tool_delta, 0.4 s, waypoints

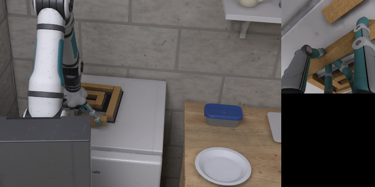R -206 1108 1497, 1 99 15, 7 -15 99, 27, tips 0 -23 146, 97 -31 142, 11 18 146, -11 18 146, -101 -33 139. Base. Camera 2016, 3 55 83, 100 -5 0

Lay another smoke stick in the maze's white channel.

R504531475476501502485t500517491i504499497m496487494r504487493l507503504 B499500500
